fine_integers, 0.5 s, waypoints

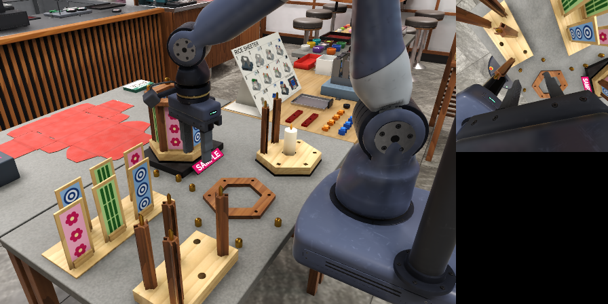R 398 141 251, 0 -1 -100, 98 -21 0, 50. Base. Camera -20 666 628, 47 -73 -49, -84 -54 -1
39771,14094,25139,24392,19645,-115,4977,0,0,0

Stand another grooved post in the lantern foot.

38538,25286,23354,22270,22029,-88,4977,-3,-1,2
